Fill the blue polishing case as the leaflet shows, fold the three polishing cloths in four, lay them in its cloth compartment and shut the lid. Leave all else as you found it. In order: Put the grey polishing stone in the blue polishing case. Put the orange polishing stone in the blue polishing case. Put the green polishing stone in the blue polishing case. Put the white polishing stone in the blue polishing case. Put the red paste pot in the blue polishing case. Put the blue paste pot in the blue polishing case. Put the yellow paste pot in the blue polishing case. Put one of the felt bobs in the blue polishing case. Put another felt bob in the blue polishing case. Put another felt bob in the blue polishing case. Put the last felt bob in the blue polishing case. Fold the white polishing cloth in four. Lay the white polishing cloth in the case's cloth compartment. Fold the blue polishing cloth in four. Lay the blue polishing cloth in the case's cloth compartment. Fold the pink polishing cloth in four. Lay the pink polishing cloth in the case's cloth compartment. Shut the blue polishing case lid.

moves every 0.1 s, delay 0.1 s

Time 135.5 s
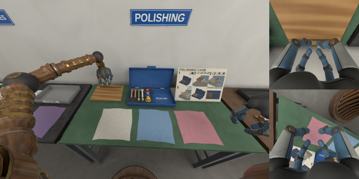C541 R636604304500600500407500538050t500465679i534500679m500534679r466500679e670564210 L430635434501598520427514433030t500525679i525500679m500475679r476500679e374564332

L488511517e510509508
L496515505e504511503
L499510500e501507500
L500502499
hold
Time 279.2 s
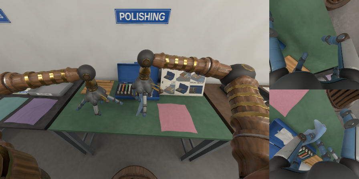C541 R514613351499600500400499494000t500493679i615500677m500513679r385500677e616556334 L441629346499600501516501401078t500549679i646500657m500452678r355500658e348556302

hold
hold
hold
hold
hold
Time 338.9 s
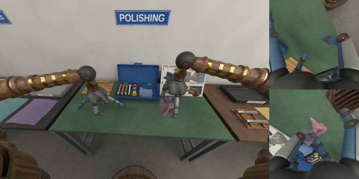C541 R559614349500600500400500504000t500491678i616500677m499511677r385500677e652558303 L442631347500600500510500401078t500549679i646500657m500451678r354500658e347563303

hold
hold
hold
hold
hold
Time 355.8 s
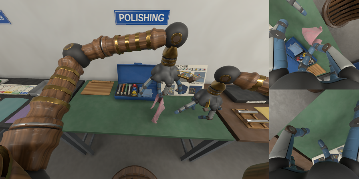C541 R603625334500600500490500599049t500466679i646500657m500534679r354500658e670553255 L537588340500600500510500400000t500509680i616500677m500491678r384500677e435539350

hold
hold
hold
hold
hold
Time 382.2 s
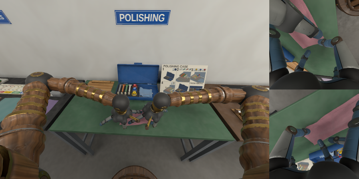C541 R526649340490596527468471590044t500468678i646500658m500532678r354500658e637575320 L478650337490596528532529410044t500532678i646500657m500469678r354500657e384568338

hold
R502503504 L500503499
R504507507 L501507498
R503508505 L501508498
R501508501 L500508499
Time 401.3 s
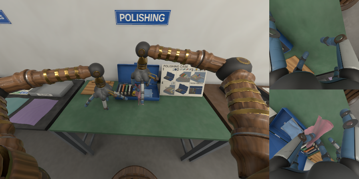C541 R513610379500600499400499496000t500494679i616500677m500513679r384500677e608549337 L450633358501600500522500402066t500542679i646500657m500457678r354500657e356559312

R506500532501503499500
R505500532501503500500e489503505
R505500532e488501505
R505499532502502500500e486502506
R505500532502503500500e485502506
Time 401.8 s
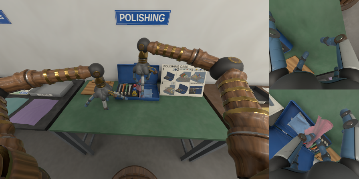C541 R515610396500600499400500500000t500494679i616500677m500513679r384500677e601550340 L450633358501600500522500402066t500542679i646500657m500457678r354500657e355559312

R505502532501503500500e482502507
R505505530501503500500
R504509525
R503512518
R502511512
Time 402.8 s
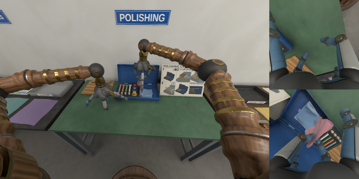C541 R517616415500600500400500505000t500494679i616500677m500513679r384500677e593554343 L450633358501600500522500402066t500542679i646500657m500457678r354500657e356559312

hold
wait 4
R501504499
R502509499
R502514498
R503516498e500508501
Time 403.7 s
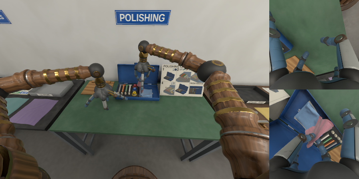C541 R518620415500600500400500505000t500494679i616500677m500513679r384500677e594557343 L450633358501600500522500402066t500542679i646500657m500457678r354500657e356559312

R504517498e503508499
R506517498
R508516499501500500500
R511514499
R515510498502500501500
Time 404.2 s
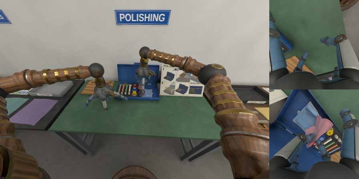C541 R521629415500600501400500505000t500494679i616500677m500513679r384500677e598561342 L450632358501600500522500402066t500542679i646500657m500457678r354500657e356559312

R518507497503500501500
R519506497503500500500e513502496
R519506498502500500500
R518506498502500500500
R517507498503500500500
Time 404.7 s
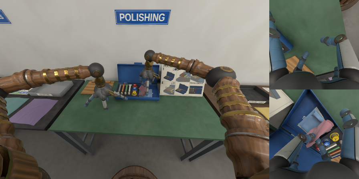C541 R530633414500600505400500504000t500494679i616500677m500513679r384500677e607562339 L450632358501600500522500402066t500542679i646500657m500457678r354500657e355559312

R518509498504500500500
R517510497504500500500
R516511498504500500500
R515511498504500500500e512504494
R514512498504500500500
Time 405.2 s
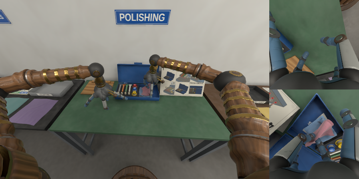C541 R539640414500599513400499504000t500494679i616500677m500513679r384500677e617565334 L450632358501600500522500402066t500542679i646500657m500457678r354500657e355559312

R514513498504500499500
R512513497504500500500
R510510498504500500500
R508508498503500500500
R506506498502500500500
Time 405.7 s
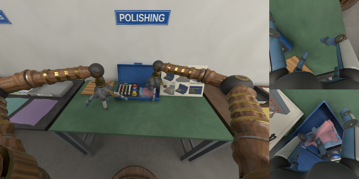C541 R545647414501598520400500504000t500494679i616500677m500513679r384500677e623569331 L450633358501600500522500402066t500542679i646500657m500457678r354500657e355559312

hold
R501500499
hold
hold
R503500498
R505501498t500521486m500472480
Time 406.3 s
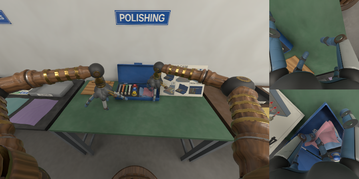C541 R546648414501598521400500504000t500494679i616500677m500513679r384500677e624570330 L450633358501600500522500402066t500542679i646500657m500457678r354500657e355559312

R504500498t500514490i508500496m500479486r493500497
Rt500500497i519500490m500493495r483500491
R501499499t500491500i522500487m500503500r478500487
Rt500490501i516500489m500505501r481500487
Rt500490501i509500493r486500489
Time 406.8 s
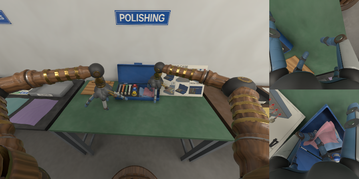C541 R547648413501598521400500504009t500486678i637500665m500514678r362500665e625570329 L450633358501600500522500402066t500542679i646500657m500457678r354500657e355559312

Rt500496501i509500492
Rt500499500
Rt500498500m500503500
R501498498t500494500m500507500r499500499
R501497498501500500500t500498500m500502500
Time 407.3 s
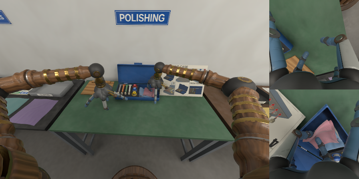C541 R547648413501598521400500504021t500479679i646500657m500520679r355500658e625570329 L450633358501600500522500402066t500542679i646500657m500457678r354500657e355559312

R502496498t500495500m500506500
R502494498t500498500m500503500
R502492498t500493500m500508500
R501489498t500498500m500502500e497493502
R500482497t500494500m500506500e497488502
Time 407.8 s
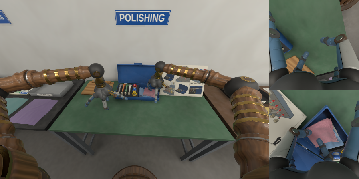C541 R548644413501598521400500504035t500473679i646500657m500527679r354500657e626567328 L449633358501600500522500402066t500542679i646500657m500457678r354500657e355559312

R500476496t500498500m500502500
R499472493t500494500m500507500
R497470491
R496475489
R496480487e500489499
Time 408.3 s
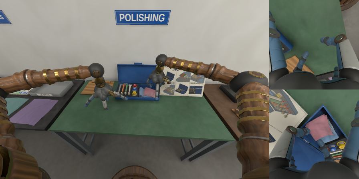C541 R547630409501598522400500504048t500466679i646500657m500533679r354500657e627560327 L450632358501600500522500402066t500542679i646500657m500457678r354500657e355559312

R495477482501500500500e503484496
R493472478501501500500
R493473479501506501500
R495478483501510502500
R496481485501513503500
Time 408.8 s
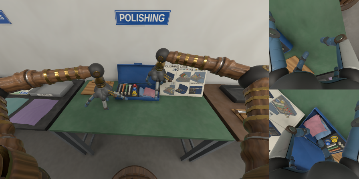C541 R544617399501597524401498513048t500466679i646500657m500534679r354500657e630552324 L450633358501600500522500402066t500542679i646500657m500457678r354500657e355559313

R496482485501514504500
R496483485501513504500e501490497
R497485487501511503500
R498487490501508502500
R499491493500506502500
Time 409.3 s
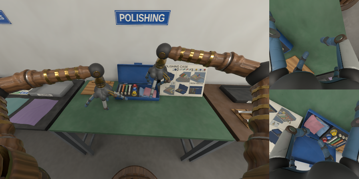C541 R542609393501596527407492535048t500466679i646500657m500534679r354500657e631547322 L450633359501600500522500402066t500542679i646500657m500457678r354500657e355559313

R499496496
R500499498
hold
hold
R497498501501504501500t500495500m500505500 L497498497
R494496503503508503500t500489500m500511500 L494497496500500501500
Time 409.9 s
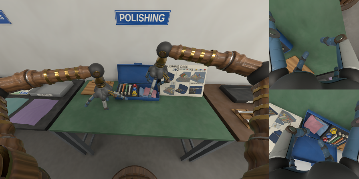C541 R541608392501596526408491538049t500466679i646500657m500534679r354500657e631546322 L449633358501600500522500402066t500542679i646500657m500457678r354500657e355559312

R491494505504511504500t500485500m500515500 L491496495
R489493508504514505500 L490496494
R487493509505515506500e492499506 L489496494
R488493508505516506500e493498505 L489495494
R488492508505516506500e492499506 L489494494
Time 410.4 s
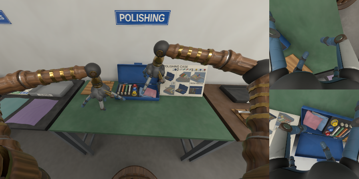C541 R535604397500594534424478561080t500450679i646500657m500550679r354500657e627545325 L443630356500600500522500402066t500542679i646500657m500457678r354500657e351558307

R488492508505515506500e490500507 L489495494
R489493508506515506500e490500507 L489495494
R488493508506515506500e490500507 L489495494
R488493509505515506500e488500508 L489495494
R489494510505515506500 L489496493
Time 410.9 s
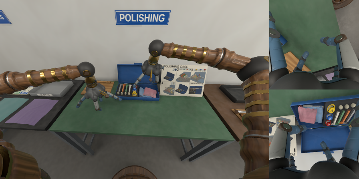C541 R528601402501591542446465576080t500450679i646500657m500550679r354500657e621544329 L437628353500600500522500402066t500542679i646500657m500457678r354500657e347557300

R488494512506514506500 L489495494
R487494516507514507500 L489495494
R485494521507513508500 L490495494
R485495524508513508500e484505510 L490495494
R485495526508513508500e483505510 L490495494
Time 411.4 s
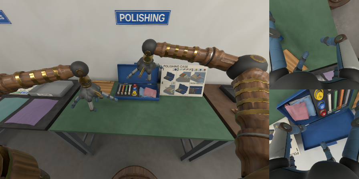C541 R520598413502586552474450583080t500450679i646500657m500550679r354500657e613546334 L431626350500600500522500402066t500542679i646500657m500457678r354500657e343556293

R486495526509512508500e481507511 L489495493
R487495527509512509500e483509510 L489495493
R488496527508512508500e482509510 L490495494
R492497529506507505500e480507510 L490495494
R495497532504503502500e482506508 L489495494499500501500
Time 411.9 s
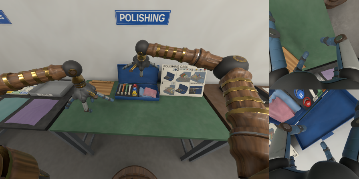C541 R513596429503578563502437578080t500450679i646500657m500550679r354500657e603549339 L425624347500600500522500402066t500542679i646500657m500457678r354500657e340556286

R498498533e482508508 L489495494
R500499533e481506508 L490494494
R501500533e481505507 L490495493
R501501531e481507507 L490495493
R501507525e484510506 L490495494
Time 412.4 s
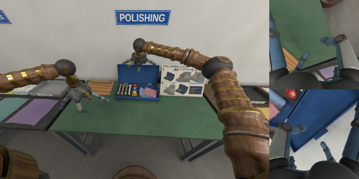C541 R511596449504577564504436577080t500450679i646500657m500550679r354500657e593551343 L418621344499600499521500402066t500542679i646500657m500457678r354500657e337554279

R501514518e488512505 L492495495
R502516508 L494496496
R502513501 L496497497
R502507498
hold
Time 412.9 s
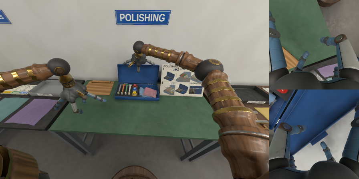C541 R511602455504577564503436576080t500450679i646500657m500550679r354500657e591555344 L414620343499600500522500402066t500542679i646500657m500457678r354500657e336554275

L500499499
hold
R501500499
R501504499500499501500
R501508499
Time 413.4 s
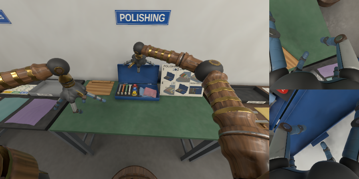C541 R511603455503577564503436576080t500450679i646500657m500550679r354500657e591556344 L414620343499600499522500402066t500542679i646500657m500457678r354500657e336554275

R501508499500500501500
R501508499
R501506498
R501502496t500501500m500499500
R501498495499500500500
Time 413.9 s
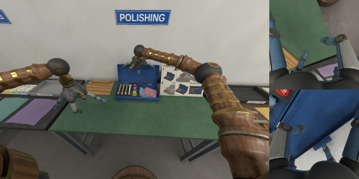C541 R511607454502577564504436577080t500450679i646500657m500550679r354500657e592559344 L414620343499600499522500402066t500542679i646500657m500457678r354500657e336554275

R501496494498500500500t500503500m500497500
R501495494497500500500t500504499i499500501m500495499r501500501
R501494494496500500500t500509497i495500505m500487496r506500505e494494501
R501493493495500500500t500502499i500500501m500497499r499500500
R500492492495500501500t500505499i496500503m499492498r503500503
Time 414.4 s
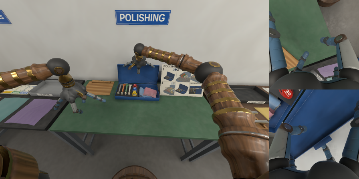C541 R511606452502580560504440580066t500457677i644500659m501543677r357500660e591556344 L414620343499600499522500402066t500542679i646500657m500457678r354500657e336554275

R500492492495500501500t500509497i496500504m499485495r507500506
R501493492495500500500t500511496i492500506m500483494r508500506
R501493493494500500500t500511496i493500505m500482493r508500506
R501493493494500500500t500505498i492500506m500488495r508501506
R501493493494500500500t500503499i492501505m500488494r508502506
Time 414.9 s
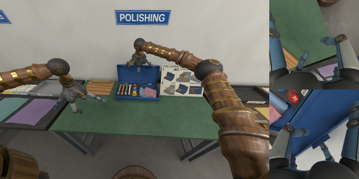C541 R511602448502586551504449586044t500470673i636499666m500533675r362497664e589554344 L414620343499600499522500402066t500542679i646500657m500457678r354500657e336554275

R501493493494499500500t500499500i492502505m500490495r508503506
R501492492494499500500t500501500i492502505m499488494r508503505
R500492492495500500500t500499501i492502505m499490495r508504505
R500493493496500500500t500501500i492502505m499488494r508504505
R501494493496499500500t500499500i492503505m500492495r508504505
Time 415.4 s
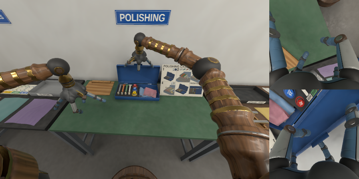C541 R511600444501591541505459591042t500471673i628497671m500532675r370497670e586552345 L414620342499600499522500402066t500542679i646500657m500457678r354500657e336554275

R501494493496499500500t500500499m500490495r508503505
R501494493496500500500t500499500i494502503m500492496r508504505
R501494493496500500500t500501500i497502501m500490495r507504504e491494501
R501495493496499500500t500502500i498502501m500488494
R501497495t500509498i497502501m500482492r503503502
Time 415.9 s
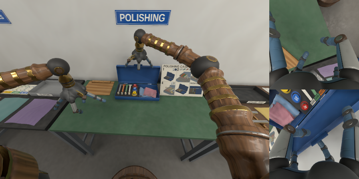C541 R511597441501594534504466594039t500471673i622498675m500529673r376498674e584549345 L414620343499600499522500402066t500542679i646500657m500457678r354500657e336554275

Ri496501502r503501501
Rt500508498m500490497
Rt500506499i497500501m500493498r501500500
Rt500505499m500493498r504500502
Rt500506499i497500501m500491497r505500502
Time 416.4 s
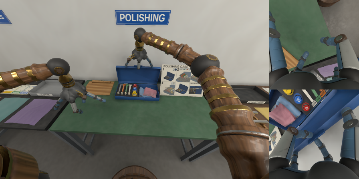C541 R511597440501595533504467594013t500482671i619500676m500514669r379500675e584549345 L414620343499600499522500402066t500542679i646500657m500457678r354500657e336554275

Rt500506500i494500503m500492499r507500503
Rt500503502i493500503m500498503r507500503
Rt500499503i495500502m500502504r507500503
Rt500497503i499500500m500503503r502500501
Rt500498503i505500498m500500502r497500499
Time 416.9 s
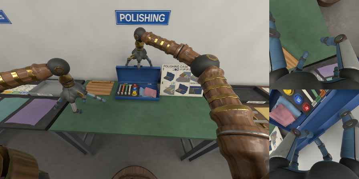C541 R511596440501595533504467594013t500484674i614500678m500516674r384500677e584549345 L414620343499600499522500402066t500542679i646500657m500457678r354500657e336554275

Ri509500495m500502503r492500496
Rt500500501i513499493m500502502r489499494
Rt500499501i513500493m500502502r487499493
Rt500493501i512500493m500507501r488500493
Rt500495501i516500489m500506502r484500489
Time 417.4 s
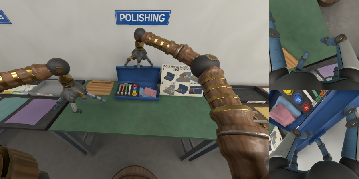C541 R511597440501594533504467594019t500480678i629500670m500519677r370500670e584549345 L414620343499600499522500402066t500542679i646500657m500457678r354500657e336554275

Rt500493501i514500489m500510502r487500490
Ri511500491m500508502r490500492
Rm500507501
Ri502500498m500501500
Rm500498499
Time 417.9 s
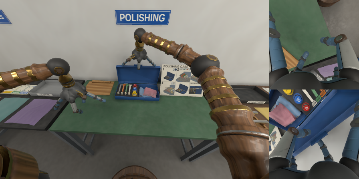C541 R511597440501595533504467594040t500472679i646500658m500531680r355500658e584550345 L414620343499600499522500402066t500542679i646500657m500457678r354500657e336554275

Rm500497499
R501498496498501500500m500497499
R501498494497501500500m500497499
R500498492496500500500m500497500
R501498491496500500500m500497500
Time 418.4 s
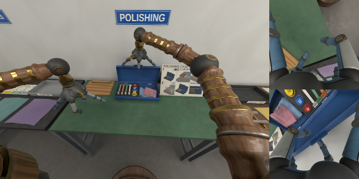C541 R511597438501596529504471596037t500472679i646500657m500528679r354500658e583549345 L414620343499600499522500402066t500542679i646500657m500457678r354500657e336554275

R501497490495500500500
R501498490495500500500
R501499491496500501500
R501499491497500500500
R501499491498500500500
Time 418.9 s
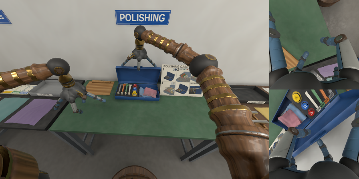C541 R511596434501598521504479598035t500472679i646500657m501527679r354500658e582549345 L414620343499600499522500402066t500542679i646500657m500457678r354500657e336554275

R500500490m499500499
R501500490501500500500m500501500
R501501490504500500500
R501501490505500500500
R501501489504500500500
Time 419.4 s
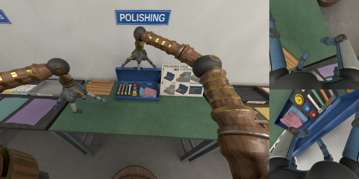C541 R510597429501597526504474597036t500472679i646500657m500527679r354500658e588550344 L414620343499600499522500402066t500542679i646500657m500457678r354500657e336554275

R500502490504500500500e508498498
R500502490504500500500e508499498
R501502490504500500500
R501503490504500500500
R501503489505500500500
